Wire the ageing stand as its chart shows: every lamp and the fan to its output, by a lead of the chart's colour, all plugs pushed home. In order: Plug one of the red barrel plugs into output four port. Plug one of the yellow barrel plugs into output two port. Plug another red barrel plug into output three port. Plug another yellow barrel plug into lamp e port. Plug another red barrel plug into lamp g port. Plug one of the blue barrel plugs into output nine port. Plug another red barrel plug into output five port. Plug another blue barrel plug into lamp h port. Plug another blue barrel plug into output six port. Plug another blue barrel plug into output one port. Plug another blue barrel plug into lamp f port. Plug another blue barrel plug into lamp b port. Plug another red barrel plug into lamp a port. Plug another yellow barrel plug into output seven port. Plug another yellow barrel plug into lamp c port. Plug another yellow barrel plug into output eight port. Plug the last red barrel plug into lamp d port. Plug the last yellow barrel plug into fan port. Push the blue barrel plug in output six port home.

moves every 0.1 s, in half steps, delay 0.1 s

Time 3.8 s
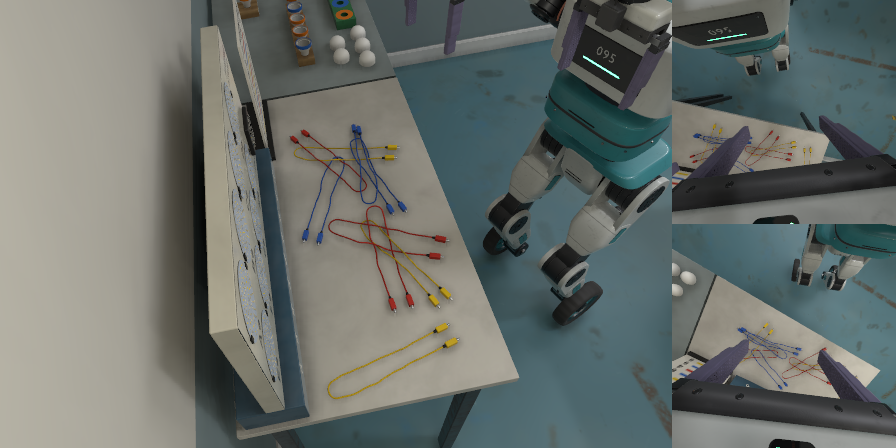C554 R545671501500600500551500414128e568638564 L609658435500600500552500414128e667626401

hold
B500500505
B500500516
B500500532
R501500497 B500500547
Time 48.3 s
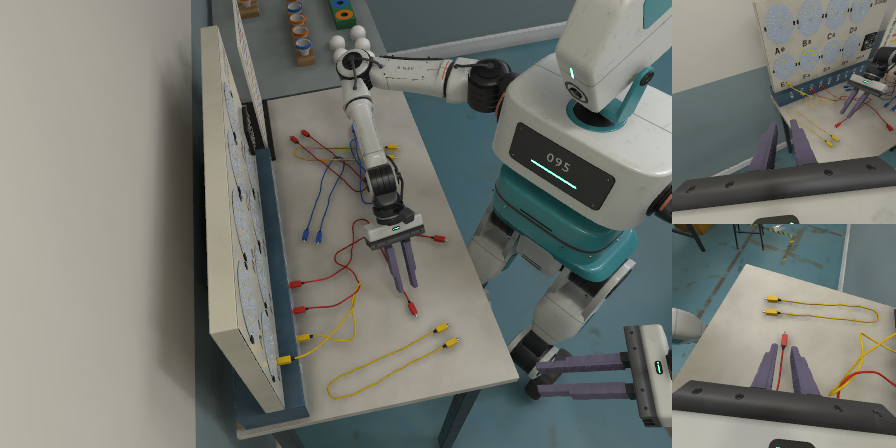C554 R525763392518582446405500468024e502691501 L566700316415550515518500598024e696682315

R502512490
R506526477500498500500
R510536471
R509536469500498500500
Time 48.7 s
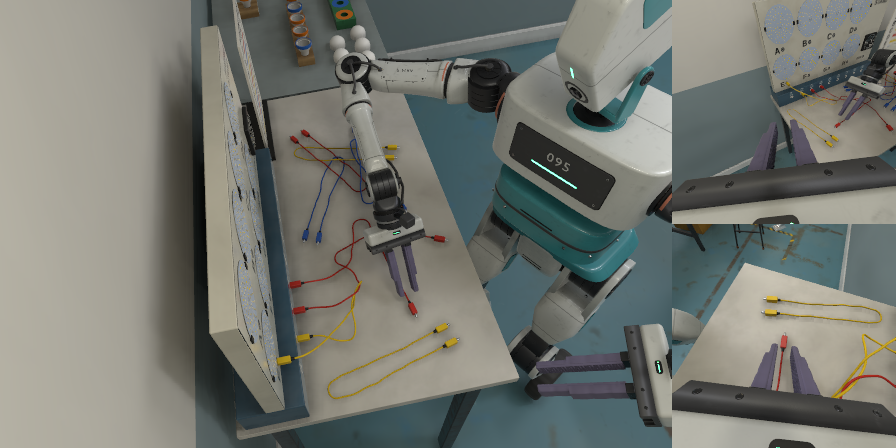C554 R525765390519582446406500467024e501692498 L566700316415550515518500598024e696682315

R507530474
R506522481
R504512489
hold
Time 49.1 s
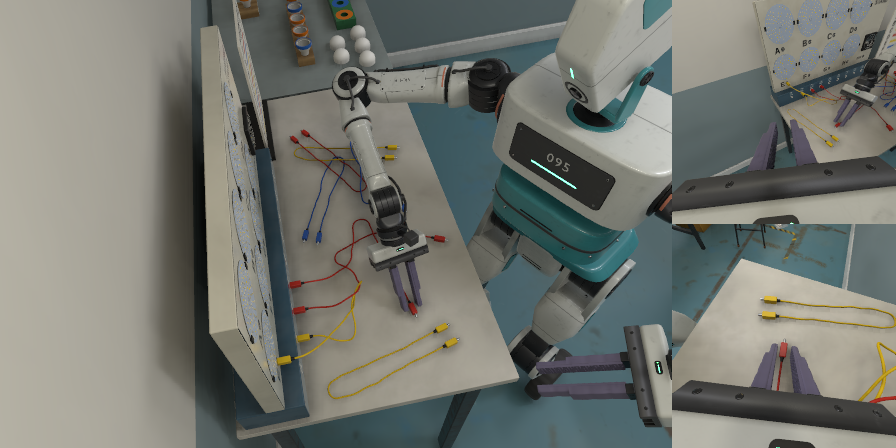C554 R527772384519582446406500466024e500696491 L566700316415550515518500598024e696682315

R500500500
hold
R500500500500500500476
hold
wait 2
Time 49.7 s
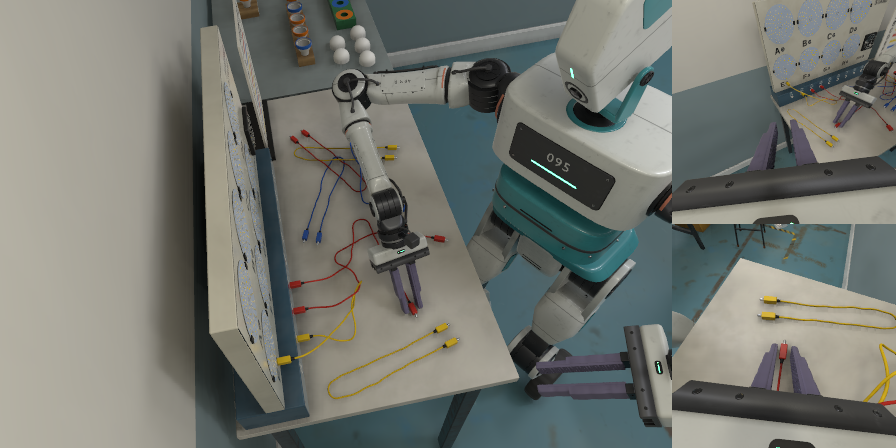C554 R527773383519582446406500466018e500696490 L566700316415550515518500598024e696682315

hold
hold
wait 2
R501484502e498486501
R504464503500504500500
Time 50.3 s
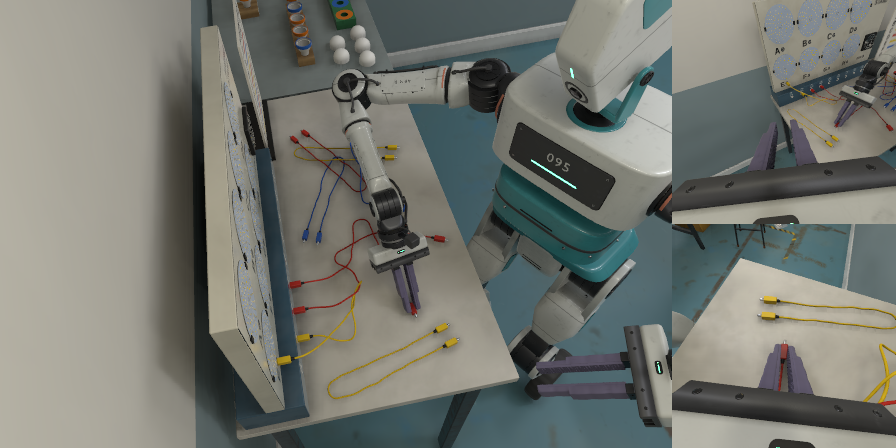C554 R527773383519582446406500466012e500696490 L566700316415550515518500598024e696682315

R505440506502518499500
R503424514502532499500
R482428522503548501500
R460442531503562501500
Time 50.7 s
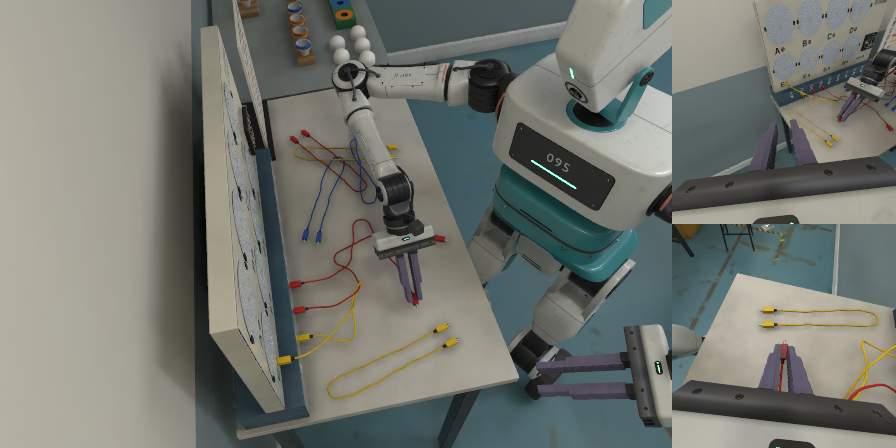C554 R528761385512582445402500479012e500691494 L566700316415550516518500598024e696682315

R435456539502568499500
R414466543502566499500
R402476546502562499500e512482528
R396480547500560500500
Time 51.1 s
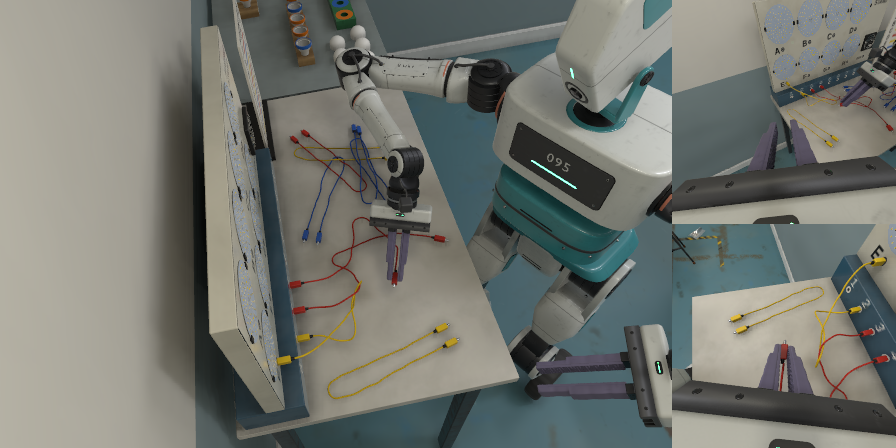C554 R514750393485583446404500527012e502688501 L566700316415550516518500598024e696682315

R394482548501558502500
R393484549501556502500
R393484549501556502500
R393486549499558503500
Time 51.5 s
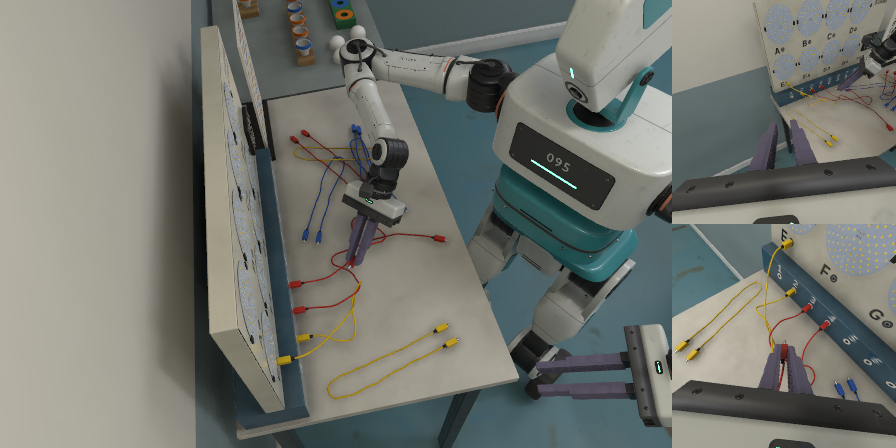C554 R488745405461583460428500570012e505686507 L566700316415550515518500598024e696682315

R394486548499560503500e493492486
R399488548499558503500
R401490543499554503500
R407496537501546502500
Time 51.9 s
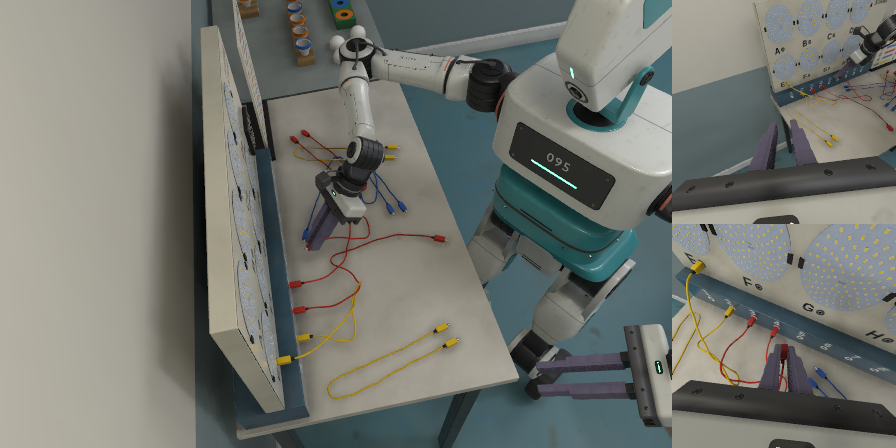C554 R468743414448582477461501592012e504685505 L566700316415550515518500598024e696682315

R428502522501528502500
R454508507501512502500
R479506502
hold
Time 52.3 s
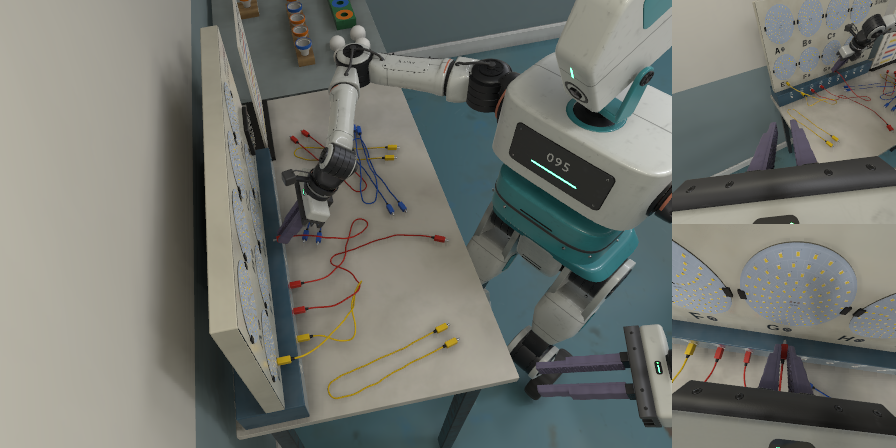C554 R452743419444582490484500599012e502686500 L566700316415550515518500598024e696682315

R500500500
hold
R498500501
R490500498
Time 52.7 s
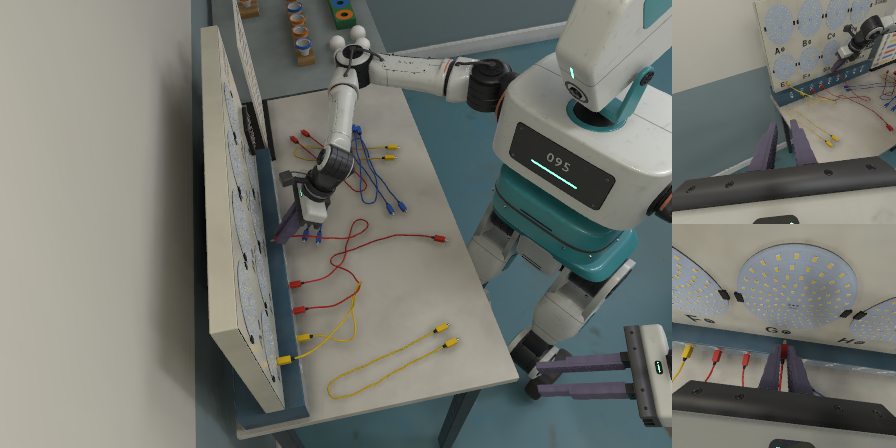C554 R451743419444582491484500599012e502686500 L566700316415550515518500598024e696682315

R480498496
R475500495
R475500495
R476500496501500502500
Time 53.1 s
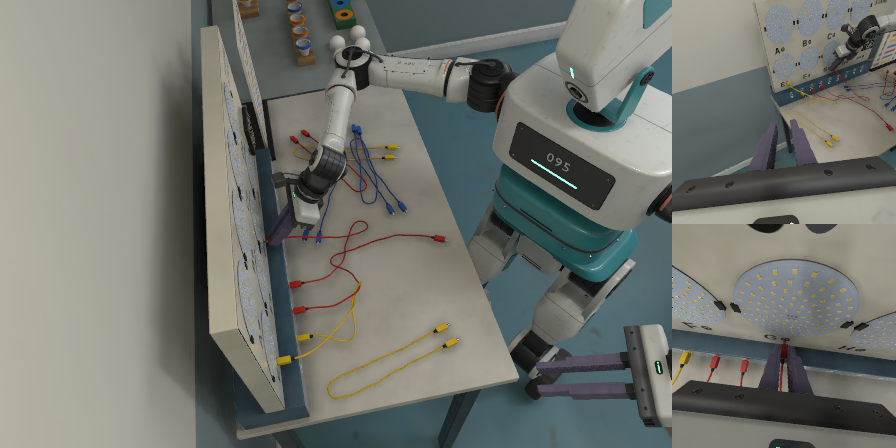C554 R446743419444582491484500599012e501686498 L566700316415550515518500598024e696682315

R476500496499500503500
R479500497
R486500498
R496500500
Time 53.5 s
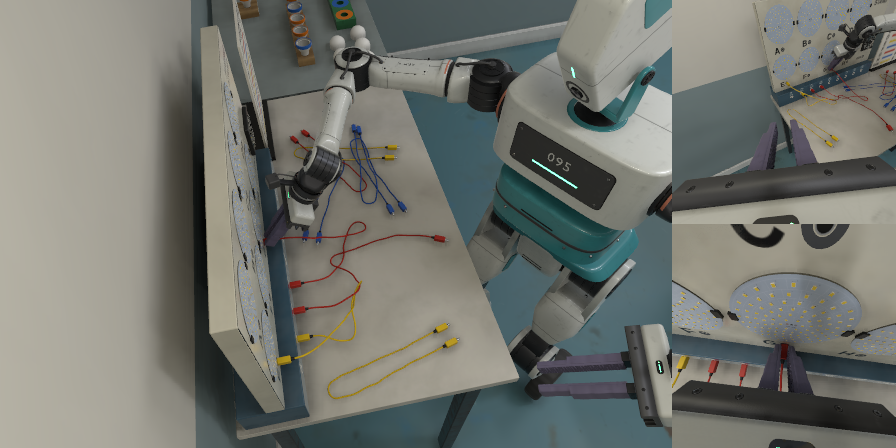C554 R444743418444583491484500599012e501686497 L566700316415550515518500598024e696682315

R500500500
R503500501
hold
hold
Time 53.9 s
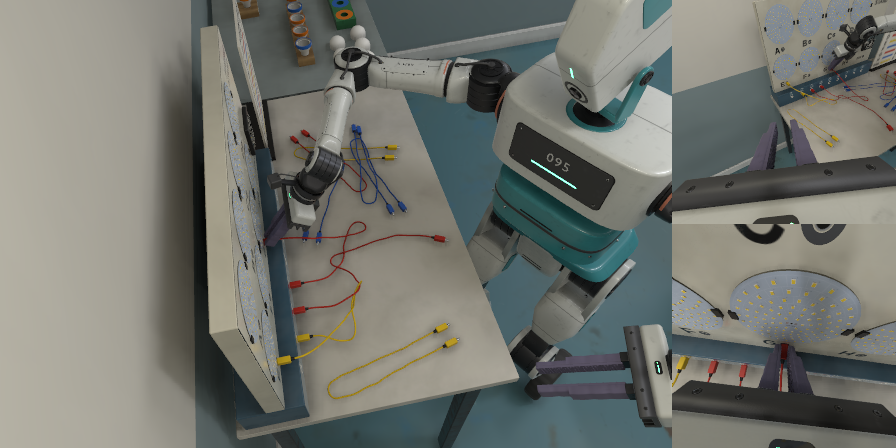C554 R444743418443582490484500599012e501686498 L565700316415550515518500598024e696682315

R502500499500500500515
R502500499500500500512
hold
hold
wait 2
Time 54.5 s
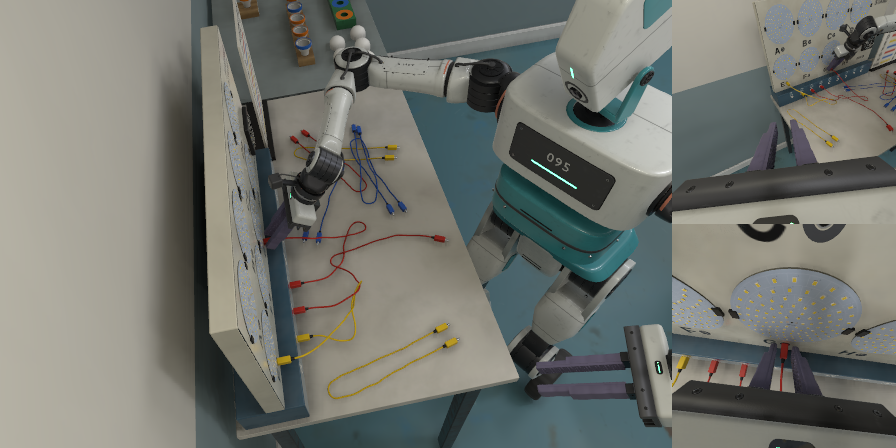C554 R445743418443582490484500599027e501686498 L566700316415550515518500598024e696682315

R505492502500498500500
R515480504500496500500
R528468511499484503500
R538462523499466507500
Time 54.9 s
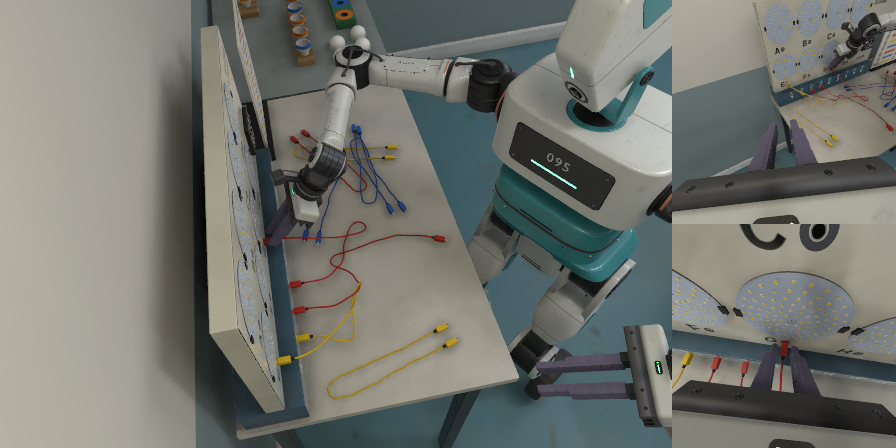C554 R448739419443581487478500597024e502685502 L566700316415550516518500598024e696682315

R543472537497448508500
R544492548496436509500
R542510553494434510500
R539524552493438508500
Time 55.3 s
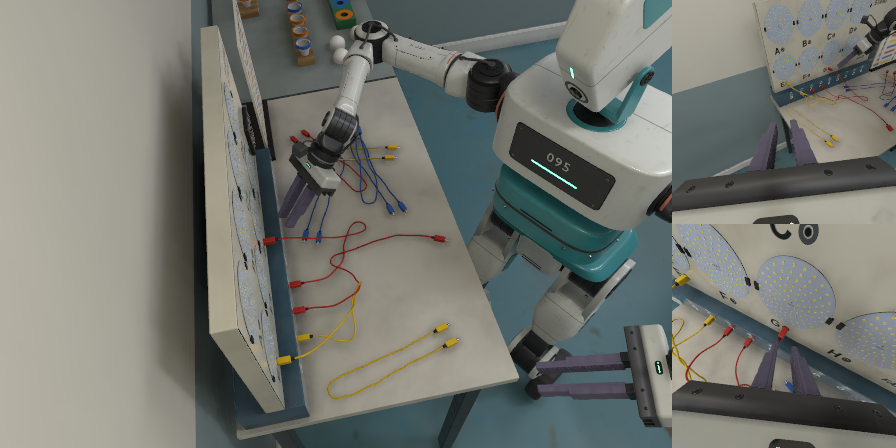C554 R456736428447577464443499582024e513684520 L566700316415550516518500598024e696682315

R537532547493442504500
R531536540493448504500e561494546
R527540536495452503500e541500529
R525542532495454503500e523504515
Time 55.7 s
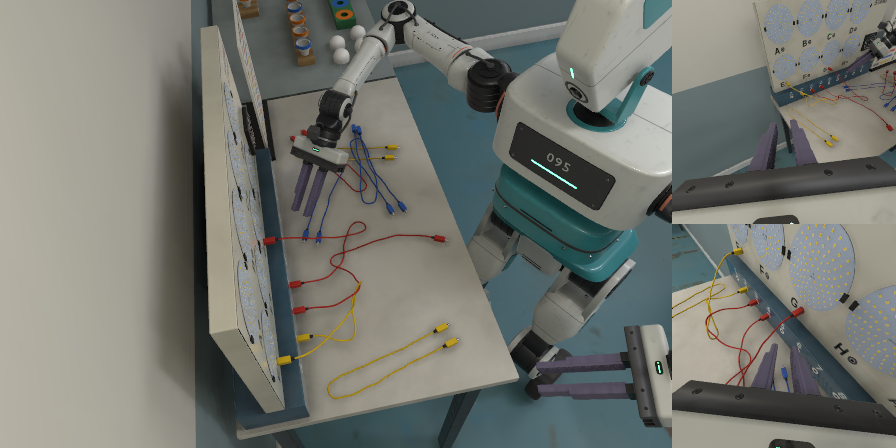C554 R464743438464573441415500552024e531682536 L566700316415550516518500598024e696682315

R526548530495454503500e510508506
R529554528496452502500e497514499 Le500500500
R527548522496460502500
R521536516496476502500
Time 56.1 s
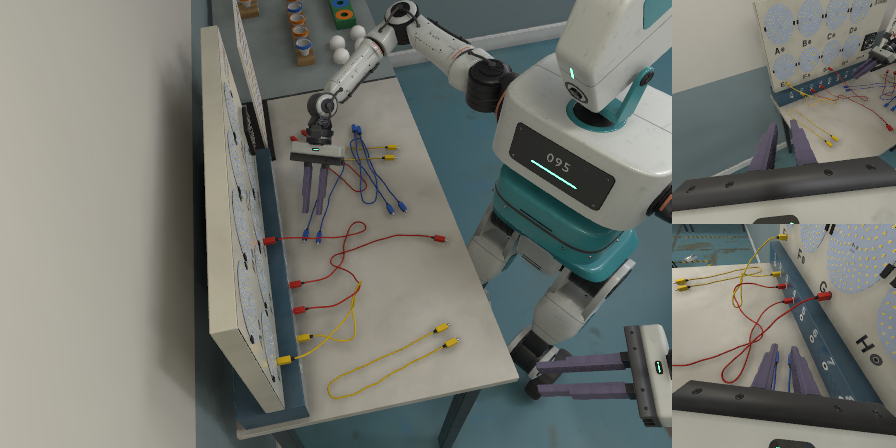C554 R470755445488569429402500517024e534685538 L566699316415550515518500598024e696682315

R516524510
R506510504
hold
R500500500500498500500
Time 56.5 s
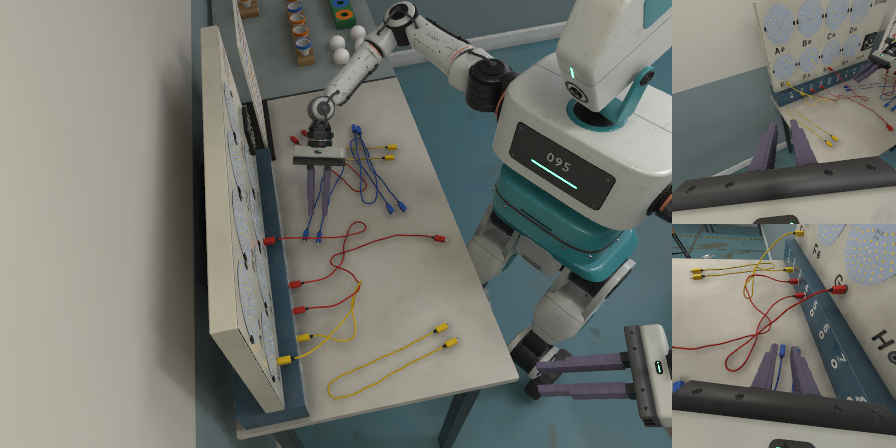C554 R472758446490569428401500514024e534685538 L566700316415550515518500598024e696682315

R500500500
hold
hold
R499514494502500499500
R497534481
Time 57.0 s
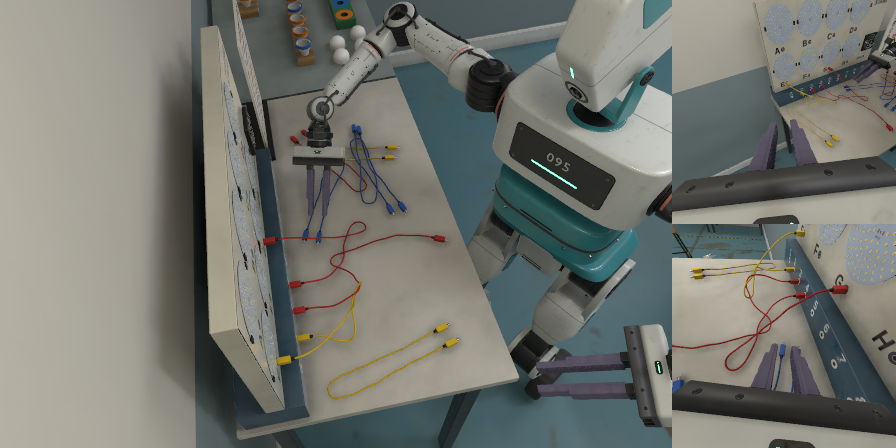C554 R472759446491569428401500513024e533685537 L566700316415550515518500598024e696682315

R497548472503498501500
R497552472
R496544479
R497532486
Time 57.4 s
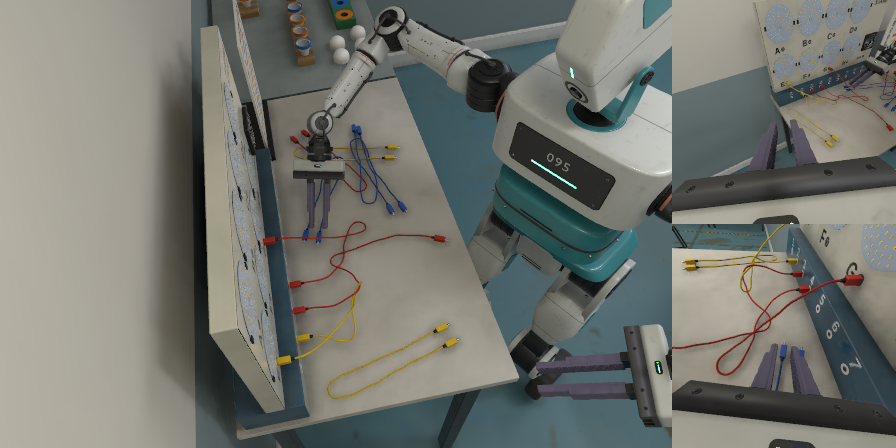C554 R472769440492570429401500512024e525685532 L566700316415550515518500598024e696682315

R497518490
R500508496
hold
hold
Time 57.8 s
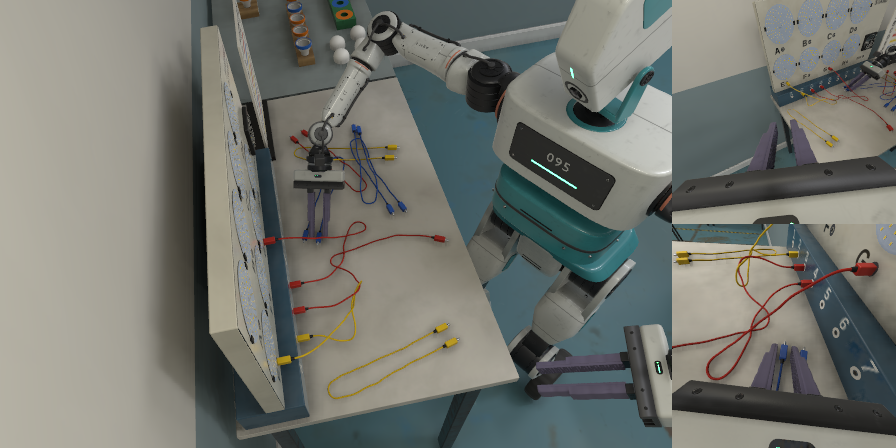C554 R471772439491570429401500512024e523686531 L566700316415550515518500598024e696682315

R500500500500500500476
hold
hold
hold
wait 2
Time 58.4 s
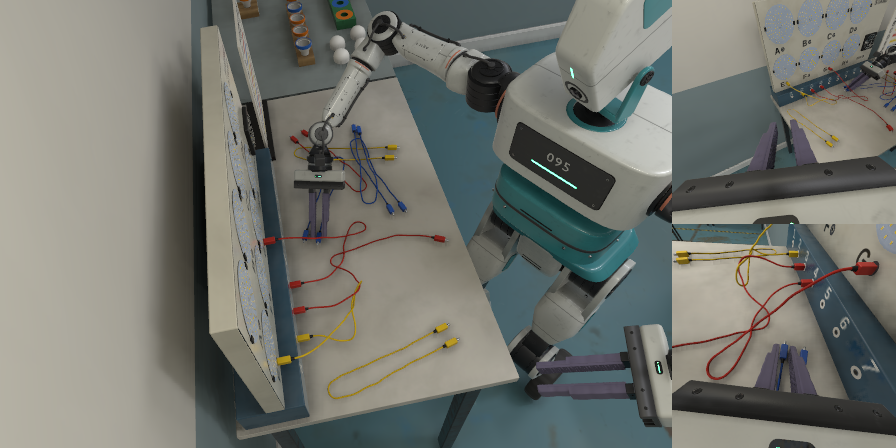C554 R471772439491570429401500512013e523686531 L566700316415550515518500598024e696682315

hold
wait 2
R503484505500504500500
R505470515500512500500
R506460539497532499500
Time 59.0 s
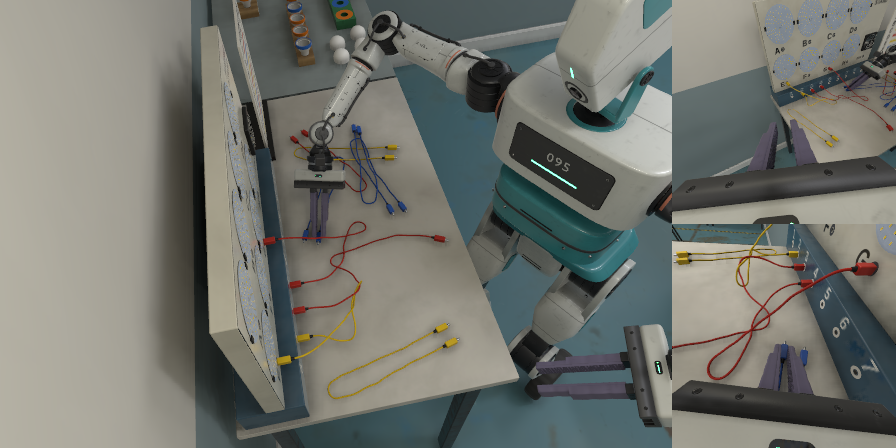C554 R472771439491570429401500513012e525686532 L565700316415550515518500598024e696682315

R507456559497548499500e589484554
R503464561498550501500
R497476553498544501500
R494484550497540499500e538464513
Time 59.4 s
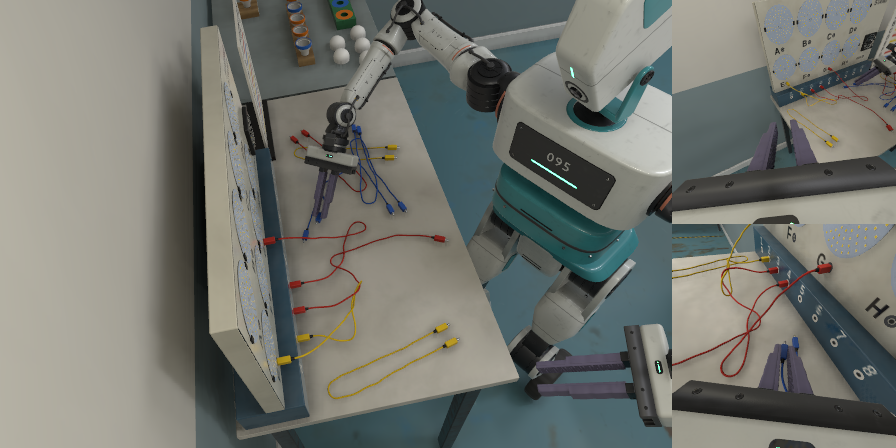C554 R473763450469569435409499542012e540682542 L566699316415550516518500598024e696682315

R491488554499538498500e538474513
R487490555500538500500e540494514
R482492558500540500500
R476496563500544500500
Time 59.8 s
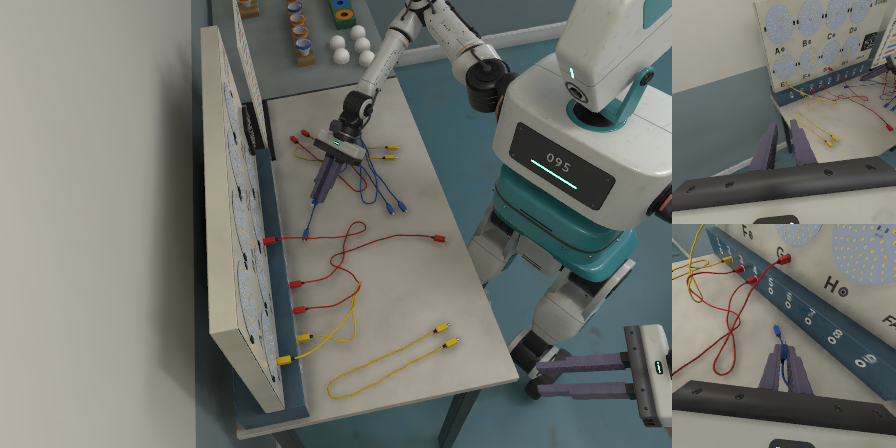C554 R470759463450569448428500569012e552678546 L566700316415550515518500598024e696682315

R462500577500554500500
R450504588500562500500
R439510579501562497500
R433516562501554497500
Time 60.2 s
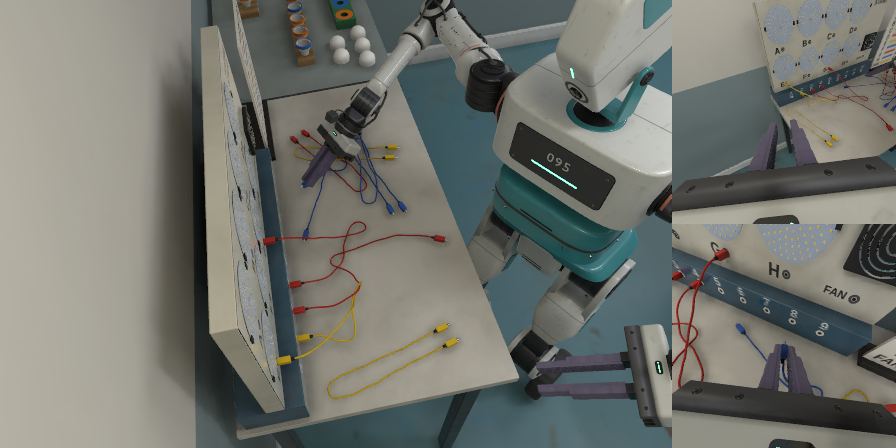C554 R461760480433569472462501593012e557691547 L566700316415550516518500598024e696682315

R442514536502534499500
R460512513501516502500
R481506503
hold
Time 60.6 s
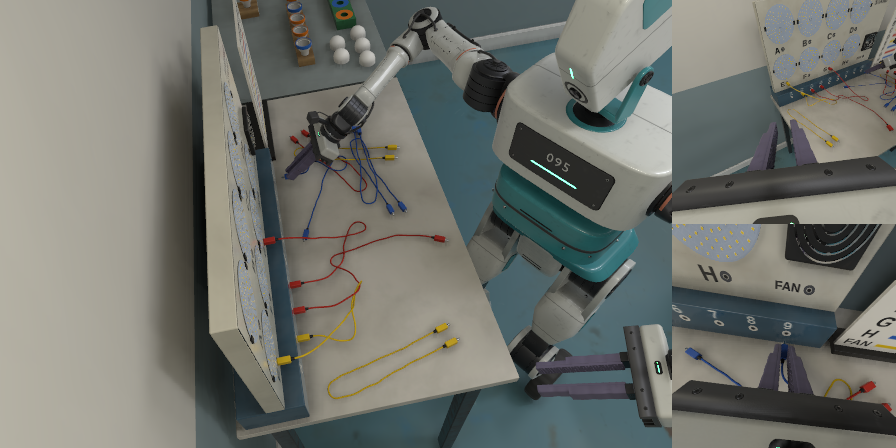C554 R450762486429569488483500599012e550694545 L566700316415550515518500598024e696682315

hold
hold
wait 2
R501500497
hold
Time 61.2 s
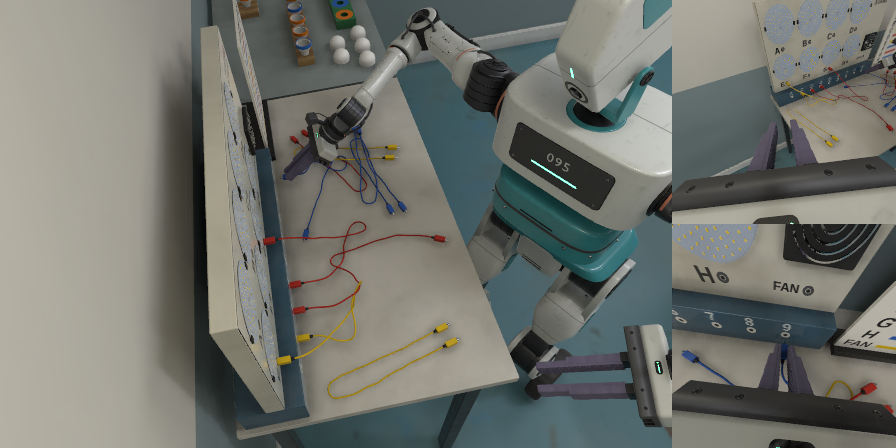C554 R450763486429569488484500599012e550694544 L566700316415550515518500598024e696682315

hold
hold
R490500498
R479500499501500497500
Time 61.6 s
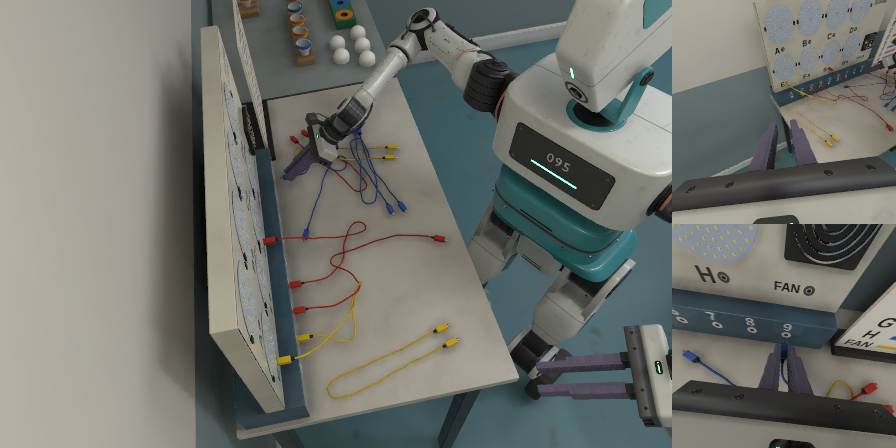C554 R449763486429569488483500599012e549694544 L566700316415550515518500598024e696682315

R474500497
R474500497
R477500498
R476500496
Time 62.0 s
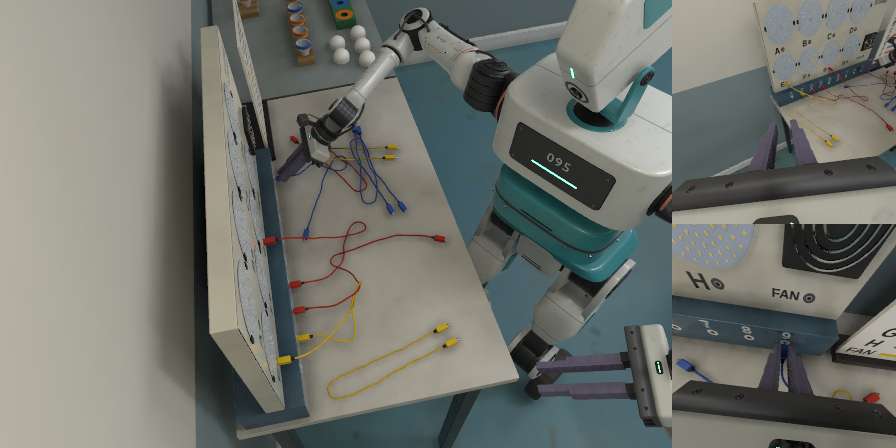C554 R445763485430571488483500599012e544692542 L566700316415550515518500598024e696682315

R479500497e488504495
hold
R496500500
R501500502
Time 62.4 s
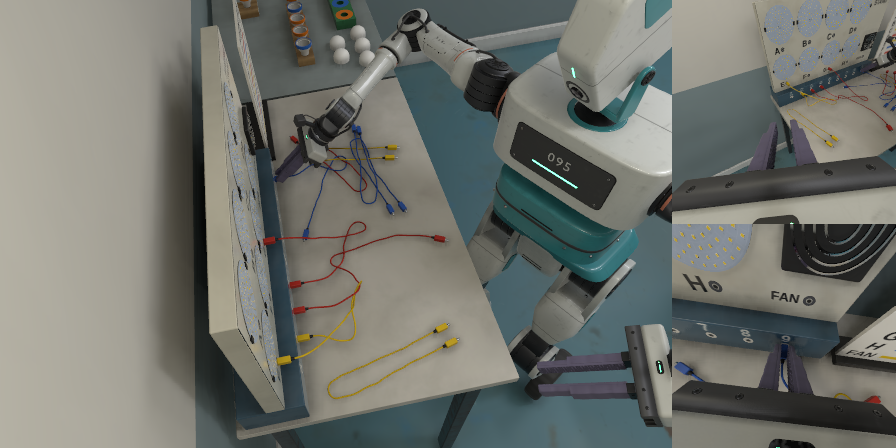C554 R443763485430571488484500599012e543693542 L566700316415550515518500598024e696682315

hold
hold
R500500500
hold
R500500500501500502514
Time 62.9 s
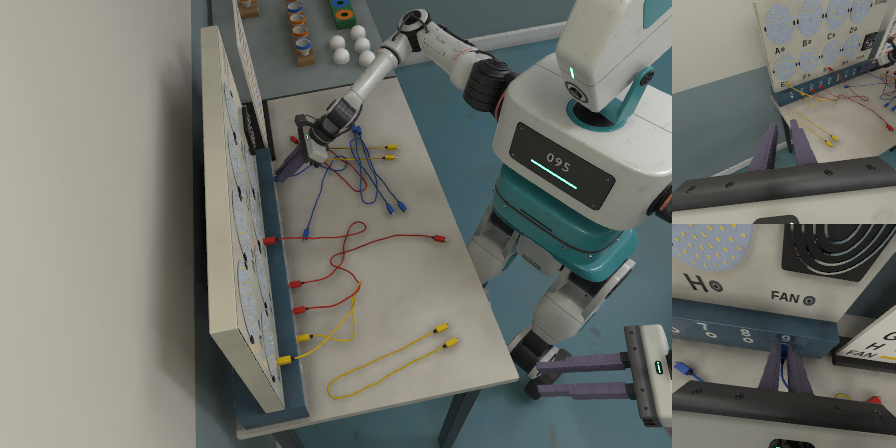C554 R443763485430570488483500599012e543693542 L566700316415550515518500598024e696682315

R502500499500500500512
hold
hold
R506492504500502500500
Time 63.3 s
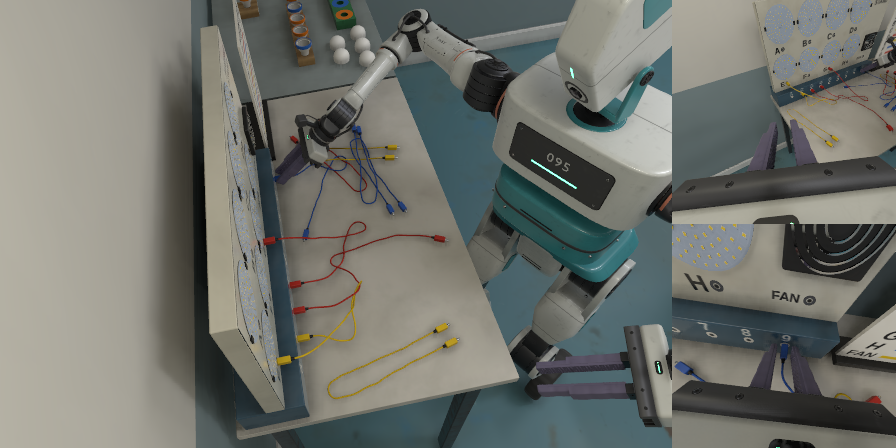C554 R444763485430570488483500599026e544693542 L566700316415550515518500598024e696682315

R514480506500504500500
R527468518501518497500
R541458538501538493500
R546462562500554491500
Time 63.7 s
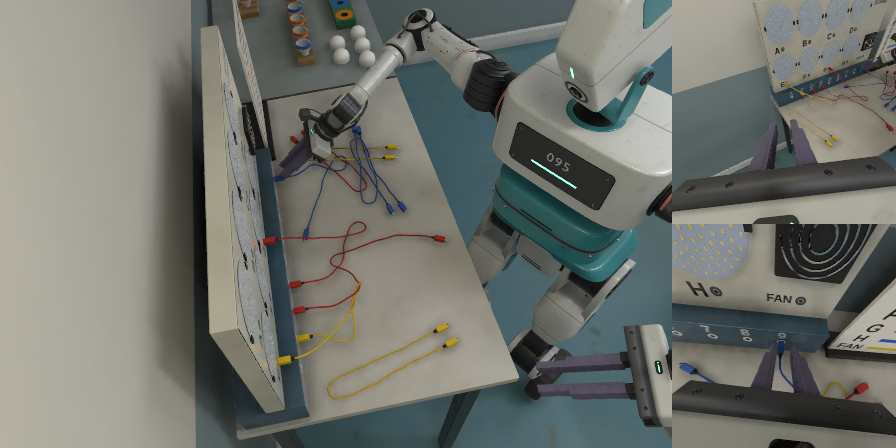C554 R450756490430572499498500600024e548694544 L566700316415550515518500598024e696682315

R548478583499564489500e510512502
R544498599496566488500e509516500
R538514608496566487500e504510500
R522520607496564488500
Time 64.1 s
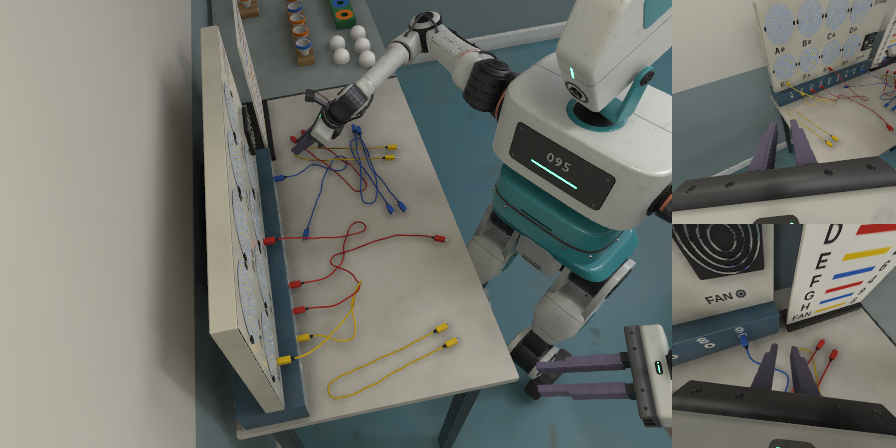C554 R458754507441577525539501592024e550696544 L566700316415550515518500598024e696682315

R500520594495562489500
R486518572494552492500
R481514547497534495500
R486508525499516498500
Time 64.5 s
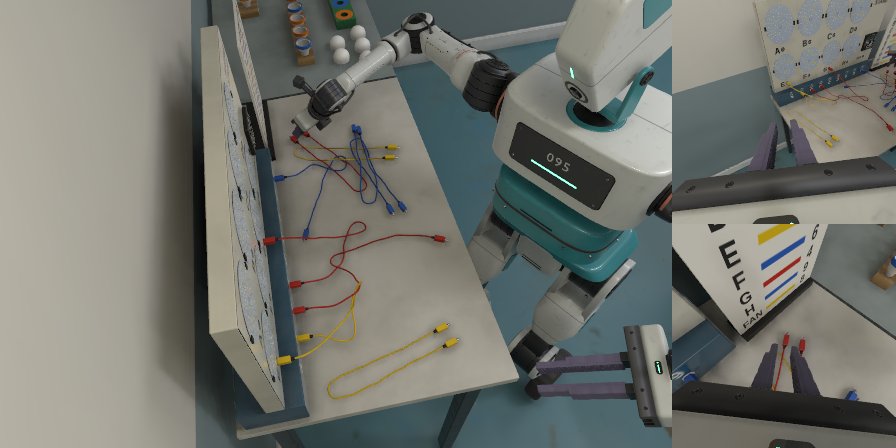C554 R457759527462582543575500567024e543695542 L566700316415550515518500598024e696682315

R494500510500506500500
hold
hold
hold
R490524507e497502499
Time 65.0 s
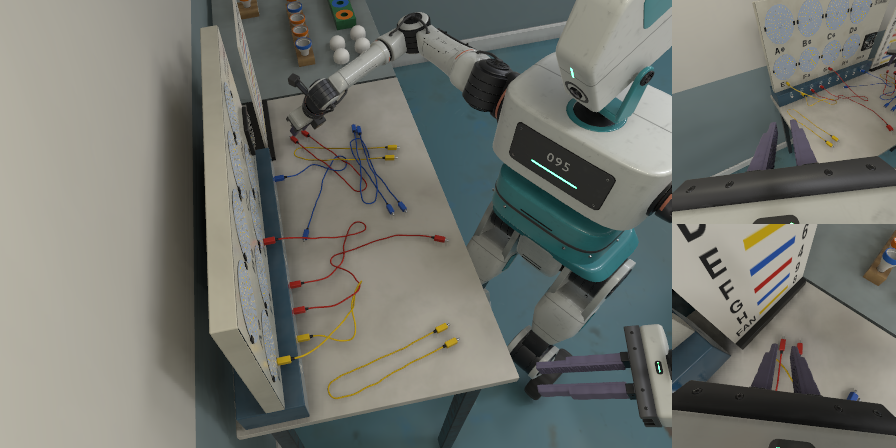C554 R456759528463582544576500565024e542694542 L566700316415550515518500598024e696682315

R483546515e489494496
R480552519500498500500e481482494
R485548519e481478494
R487538515e484480495
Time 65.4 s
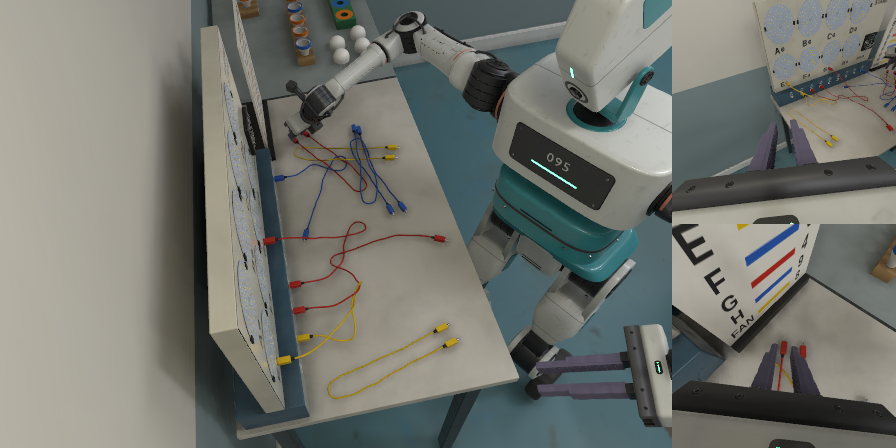C554 R453766531463582544576500565024e539692541 L566700316415550515518500598024e696682315

R492528511e483486493
R496514504501500502500e488490495
hold
hold
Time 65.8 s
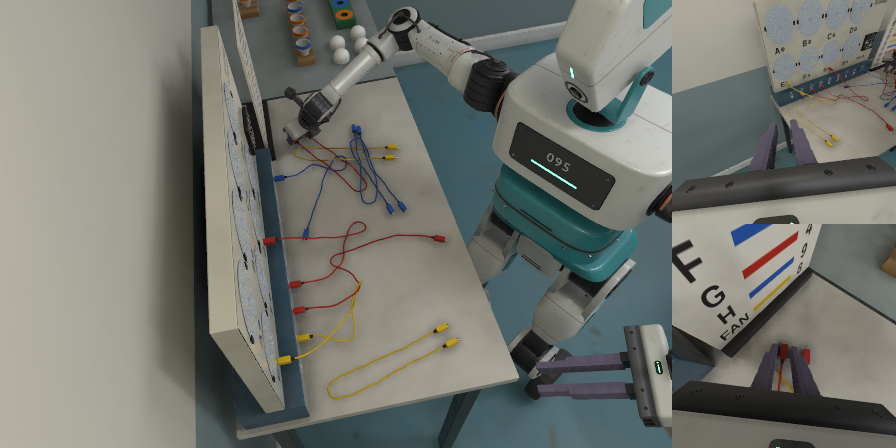C554 R451773533463582544576500565024e536689539 L566700316415550515518500598024e696682315

hold
R500500500500500500476
hold
hold
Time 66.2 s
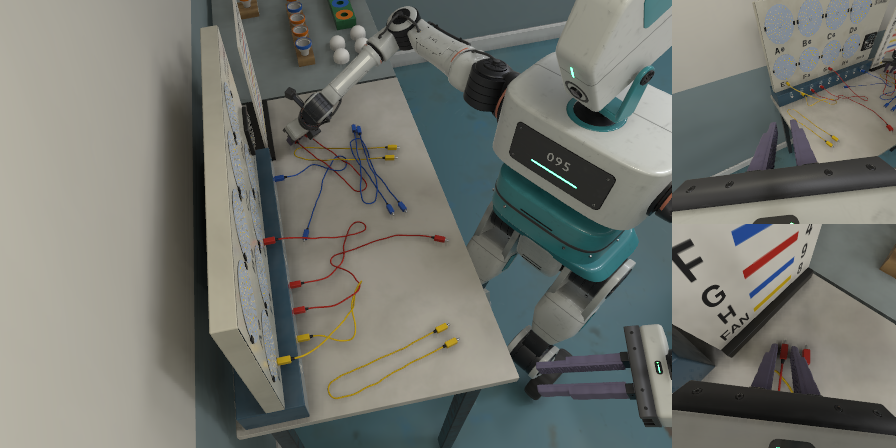C554 R451773533462582544576500565022e536689539 L566700316415550515518500598024e696682315

hold
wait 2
R508484494
R520468481500498500500
R537452457500492500500
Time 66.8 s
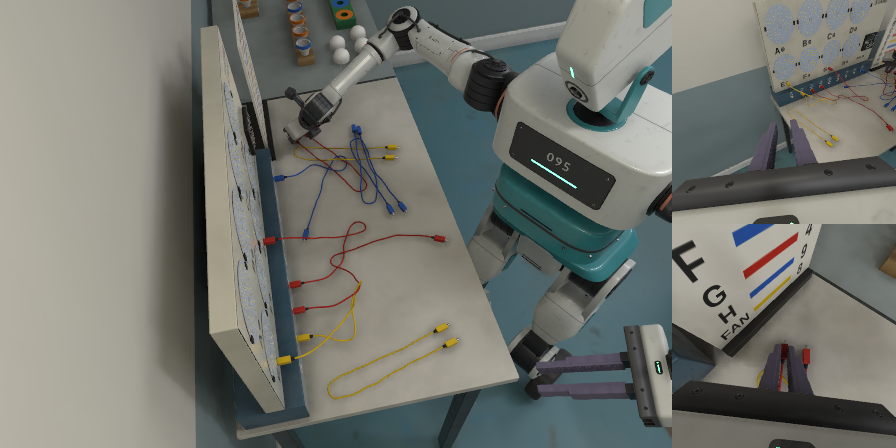C554 R452772532462582544576500565012e537689540 L565700316415550515518500598024e696682315

R550440430499484498500
R554436411499478498500e528508511
R549438400499474498500e513508505
R540440391499470498500e490500494
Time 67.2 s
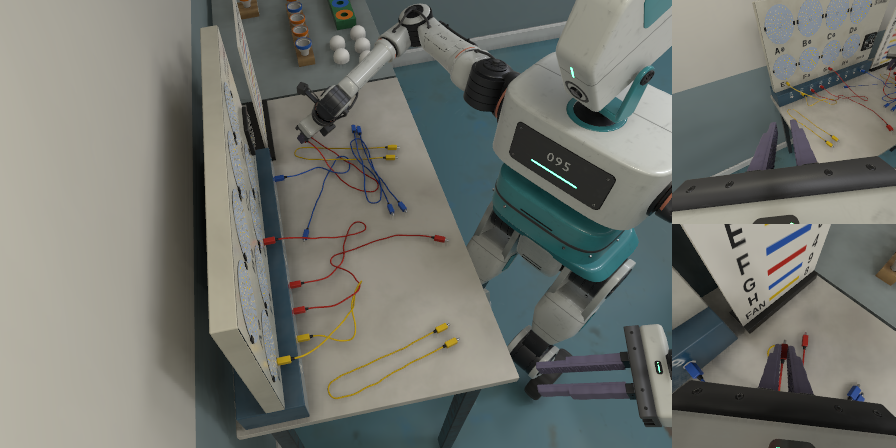C554 R463757516456582538566501575012e545690543 L566700316415550515518500598024e696682315

R532442384501470497500e471496490
R525446380501470497500
R519448377499470498500
R514452375499470498500
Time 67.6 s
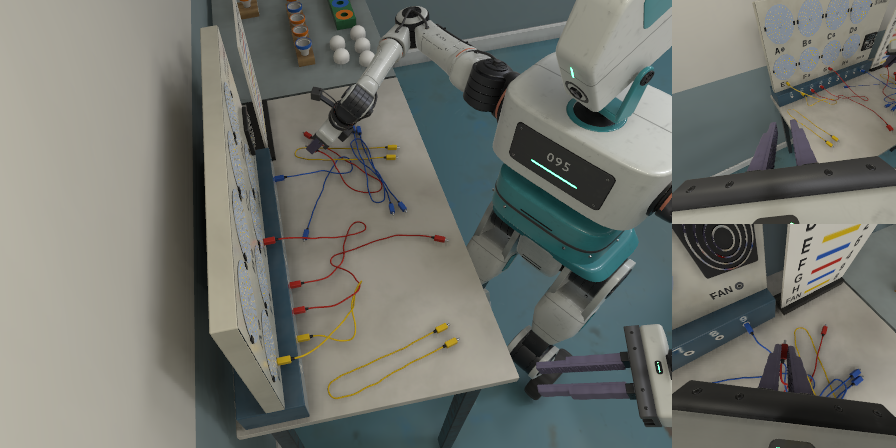C554 R469746494450582529550500587012e539689541 L566700316415550515518500598024e696682315

R508456373499472498500
R503462371500472500500
R501468368500470500500
R499476367497468499500
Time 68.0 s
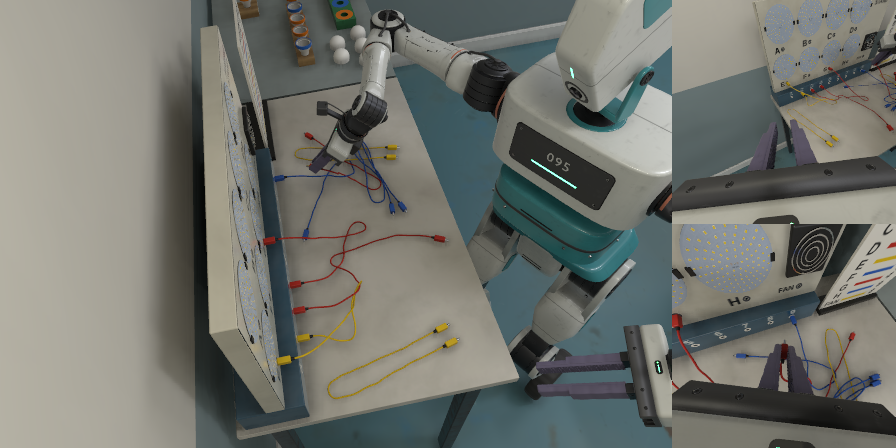C554 R472735462445582516527499596012e516681524 L566700316415550515518500598024e696682315

R496488366497466499500e439466423
R495510369498462501500e449470420
R494532376498460501500
R491566397498464501500
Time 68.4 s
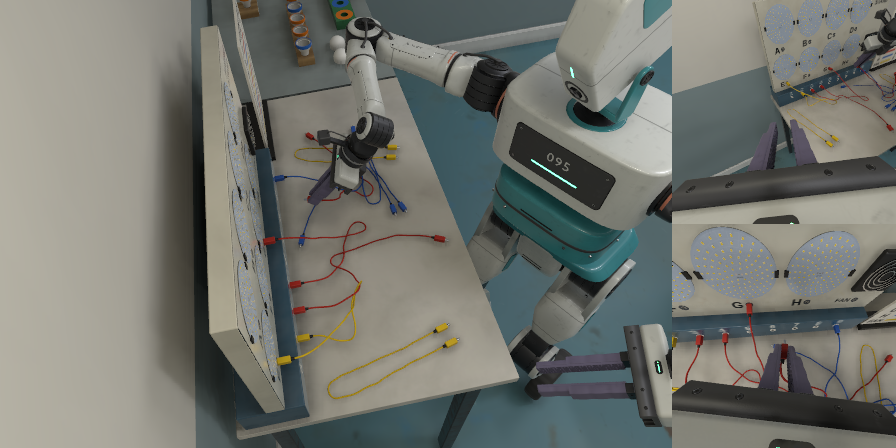C554 R472734437443582503504499600012e507676510 L566700316415550515518500598024e696682315

R486594422498472501500
R472608453498484501500
R461604479
R459576494
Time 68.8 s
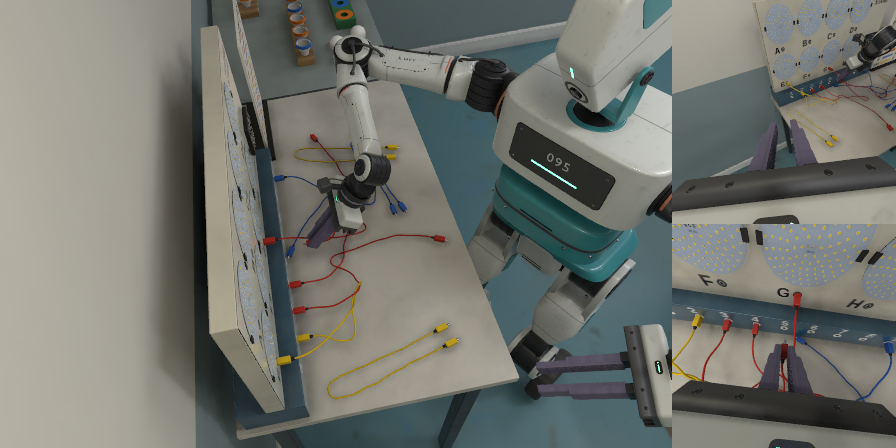C554 R468752418444582492484499599012e501680497 L566700316415550515518500598024e696682315

R464542500e496510493
R479516502e499498498
hold
hold
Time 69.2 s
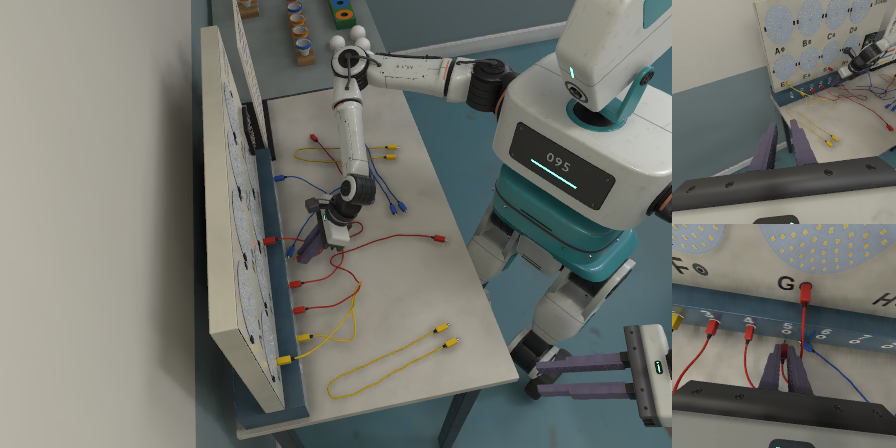C554 R461763417444582491483500599012e500683495 L566700316415550515518500598024e696682315

hold
hold
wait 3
R488500499
R479500497
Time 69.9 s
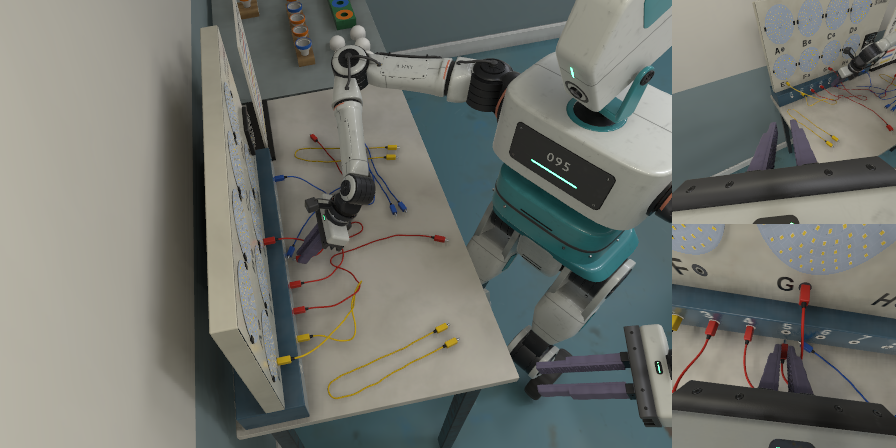C554 R460763417443582491484500599012e500683495 L566700316415550515518500598024e696682315

R475500495
R475500495
R476500496
R476500496
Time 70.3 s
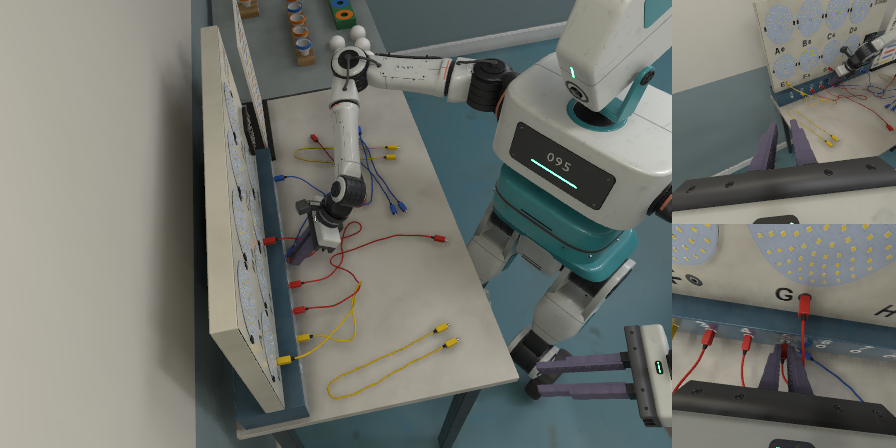C554 R456763416444583491483500599012e499683493 L566700316415550515518500598024e696682315

R479500497
R484500499
R494500501
R501500502
